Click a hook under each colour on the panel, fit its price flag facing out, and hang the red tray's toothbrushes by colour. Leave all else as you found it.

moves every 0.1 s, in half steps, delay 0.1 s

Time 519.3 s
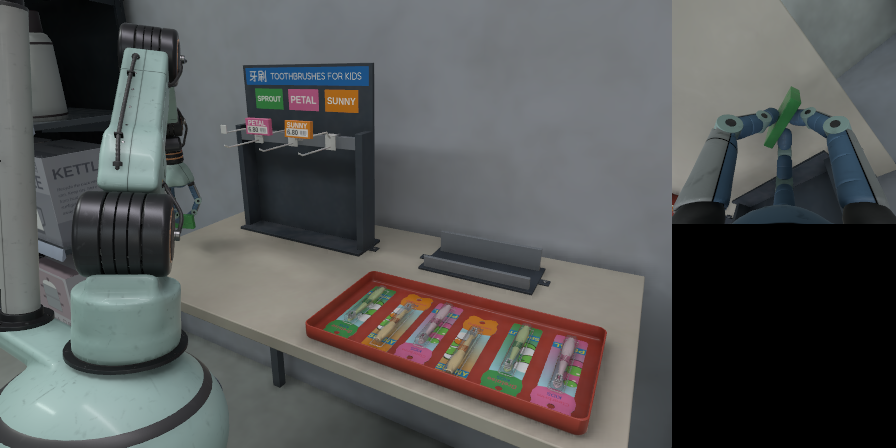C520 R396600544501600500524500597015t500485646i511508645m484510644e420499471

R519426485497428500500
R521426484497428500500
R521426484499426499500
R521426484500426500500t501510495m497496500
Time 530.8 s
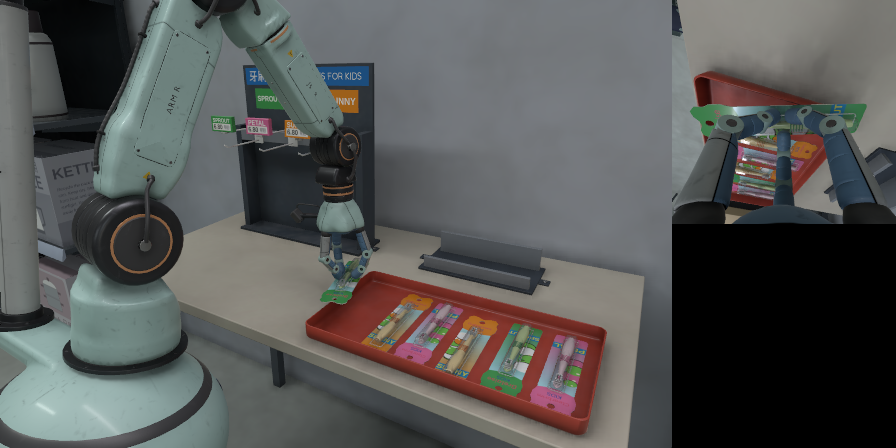C520 R502603460504599490570505572017t500487646i510504645m479512647e458474430

R429468546476432494500
R431474548476434491500
R432476546476432488500
R434480545475432485500i496501499m506496498
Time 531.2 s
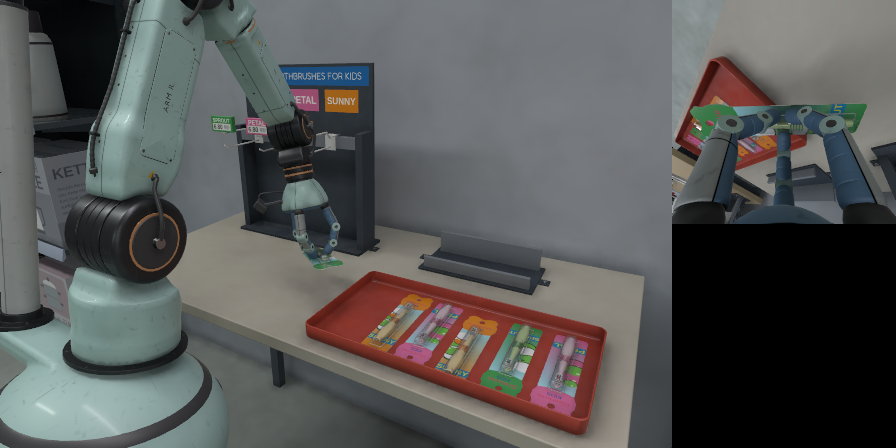C520 R488596470519596477526517595017t500487646i510504645m479512647e450472431

R434482542477434484500
R432484543478436480500
R432486543479436478500
R435488543481436477500
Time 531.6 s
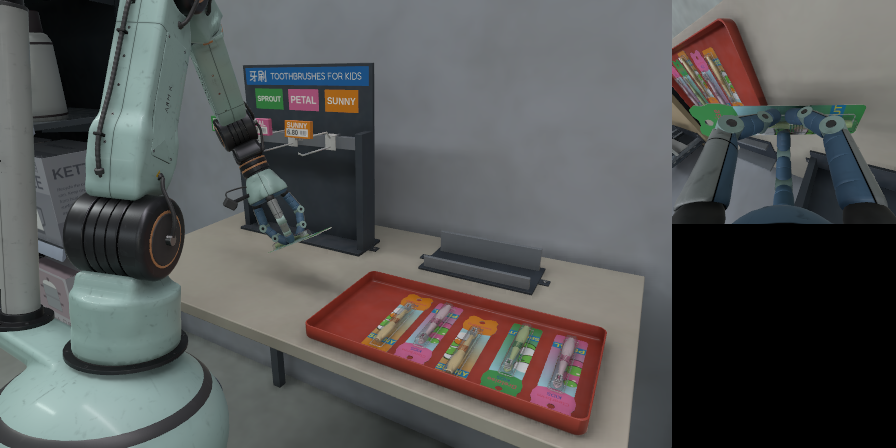C520 R474592479544587477482534592017t500487646i510504646m479512647e443472435

R435488543482436472500
R435488543485438469500
R436488545486438468500
R437490548489438465500
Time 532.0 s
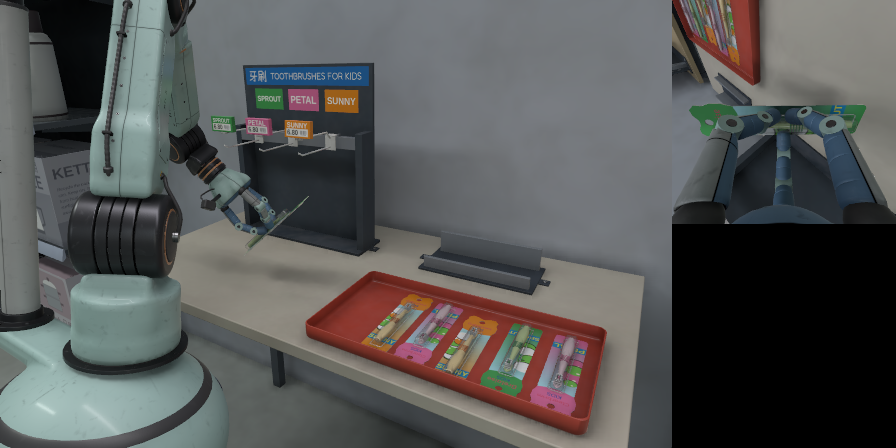C520 R461589490569572494451553569017t500487646i510504646m479512647e435474441

R435490549493438463500
R435490552496438461500
R434488556500440459500
R434488562504442460500
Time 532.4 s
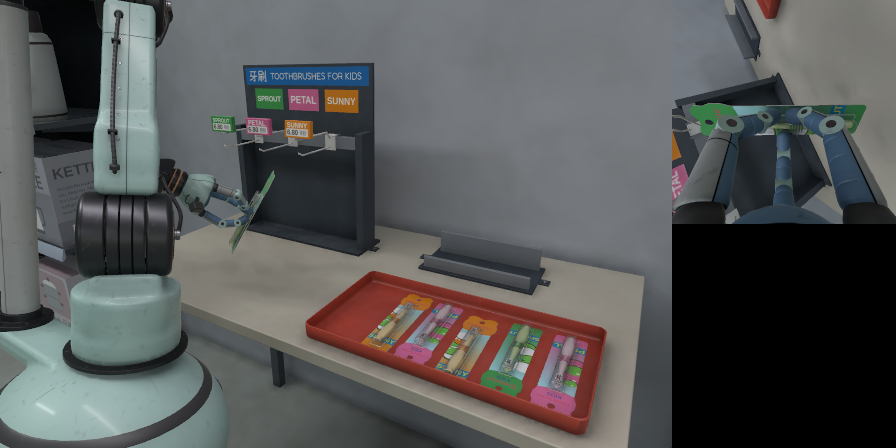C520 R447586502582550527443572540017t500487646i510504646m479512647e424478448

R432486570510442460500
R433486577516444463500
R436486580520448467500
R445486580523456472500
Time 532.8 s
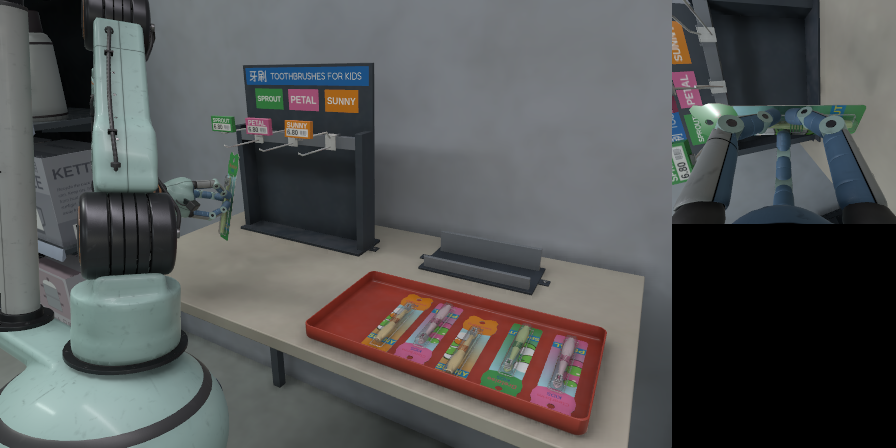C520 R432582519573523564452584524017t500487646i510504646m479512647e413486456

R453488574523464478500
R468492555519474485500m506495497
R483494536514484491500i496501498
R494496519507492496500i496499498m507497497
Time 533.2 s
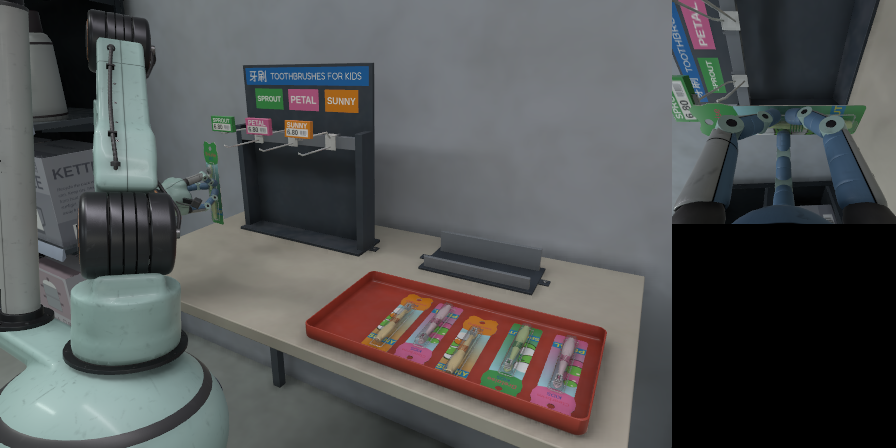C520 R422579533558503582459587526017t500487646i510504646m478511647e409494465

hold
hold
hold
Rm506496498
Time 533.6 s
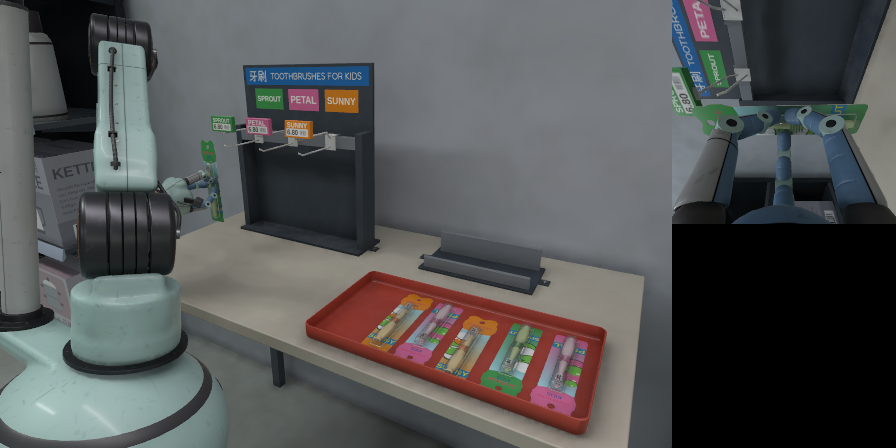C520 R421579535556501583459587527016t500487646i510504645m479512646e409496466

R503500500
R510498501501498501500
R519496504503496503500i496500499
R528494505503496503500
R536494506503494503500
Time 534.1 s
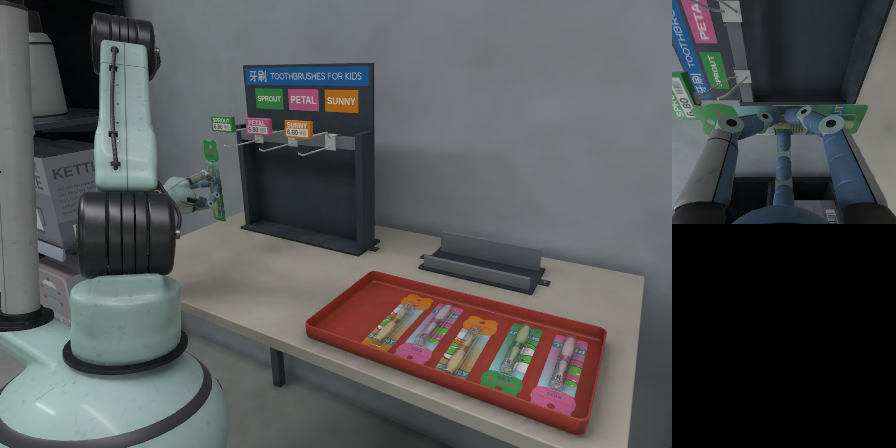C520 R423578535555500584458586527016t500487646i510504645m479512647e411495466

R531500510i496501498
R525504515501498501500
R518508516
R515508519
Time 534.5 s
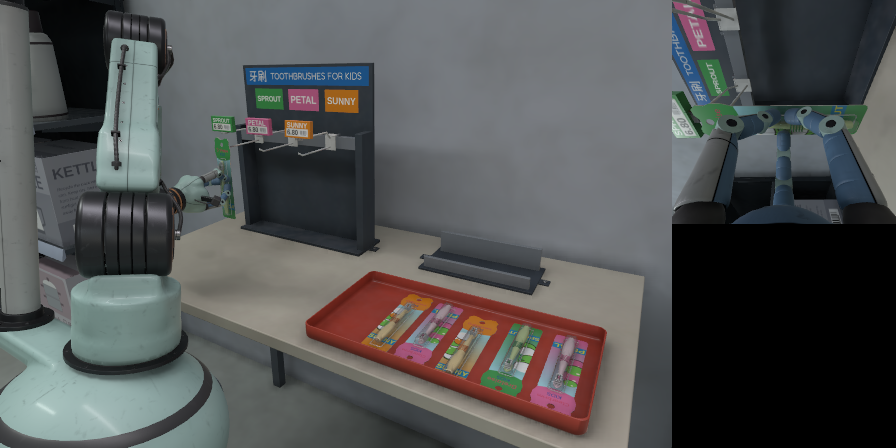C520 R429578537552500585456585527016t500487646i510504645m479512647e416495467

R512508519
R512510519
R516508523
R518504528
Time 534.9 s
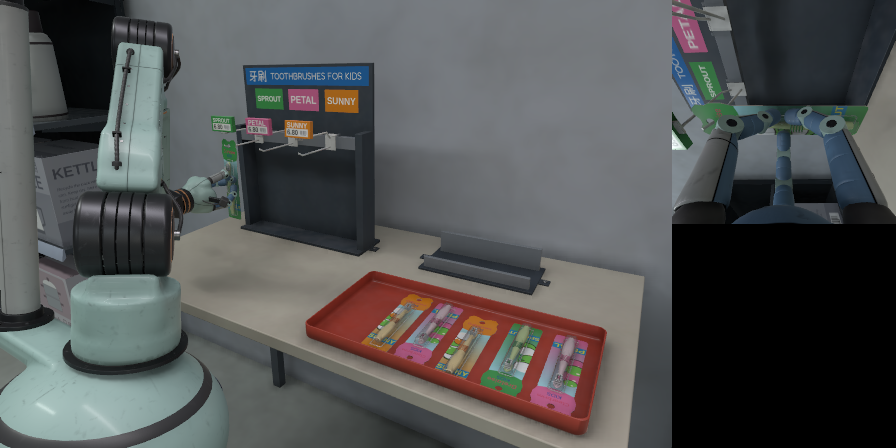C520 R432580542552500585456585527016t500487646i510504645m479512647e418497469

R521502530
R519502529
R516502523m506495497
R511502518
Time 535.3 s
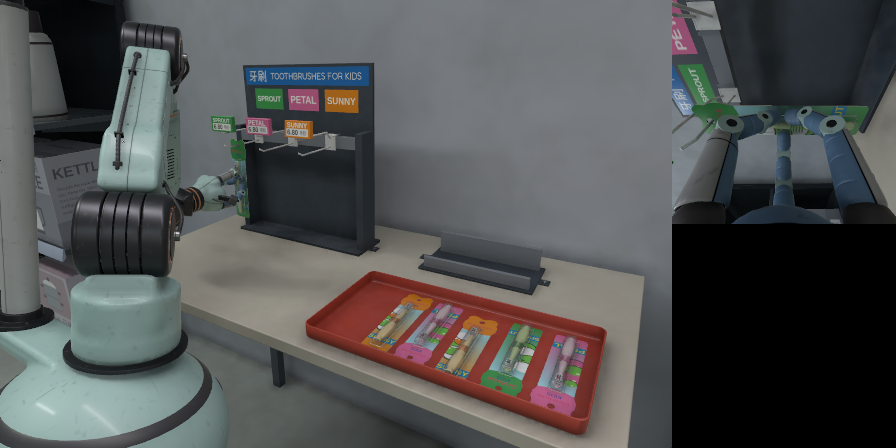C520 R437581548552500585456585527016t500487646i510504645m479512647e421498471

R506500508
R503500503i497500499m507497498
hold
hold
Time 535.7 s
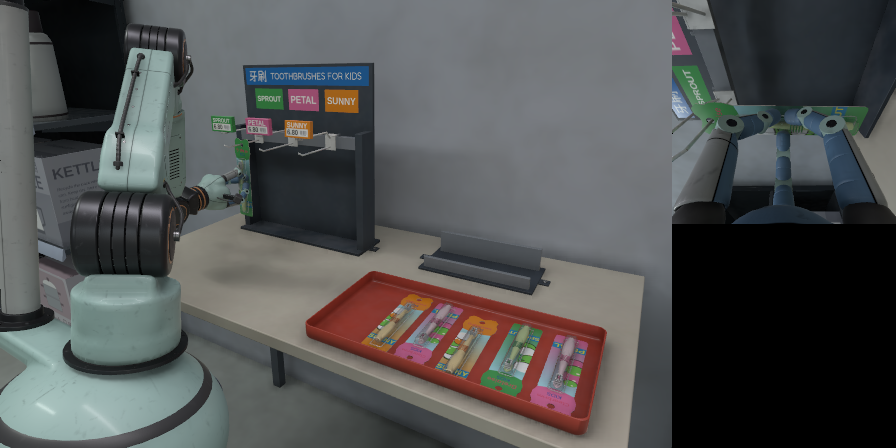C520 R438581550552500585455585527016t500487646i510504645m478511647e423499471

Rm505497498
R500500500t500501500i499500500m501499500
R500502500t500499500i501501500m499500500
Rt500496500i503502500m497501500
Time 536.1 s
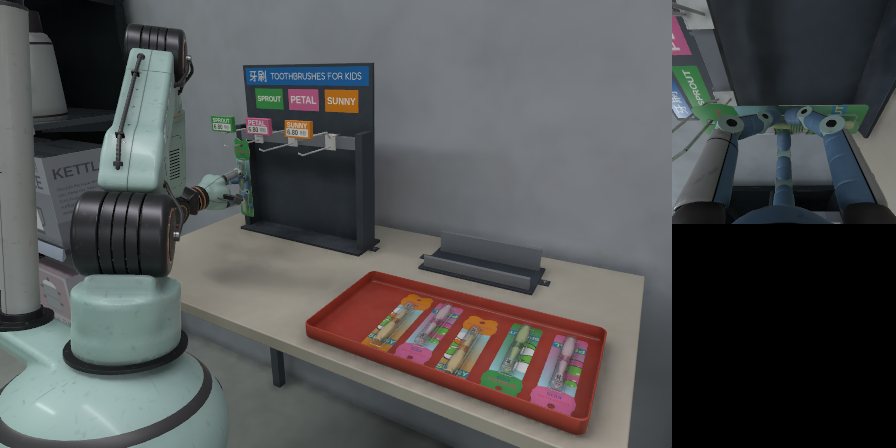C520 R438581550552500585455585527017t500487646i510504645m478512647e423499471

R499500499t500494500i505503500m496502500
R496500493t500480501i519512501m486508499
R491500483t500474501i525516501m481512499
R489502471499502499500m487508499
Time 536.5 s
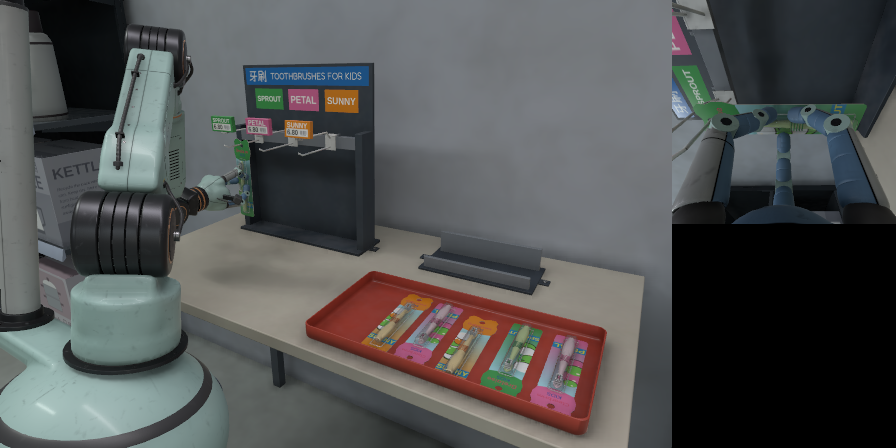C520 R438581550552500585455585527030t500479646i516507645m473515647e422499472

R497506451493506499500t500488500m496503500
R509508432487512499500
R531514417480520498500m502499500
R548518411476526497500
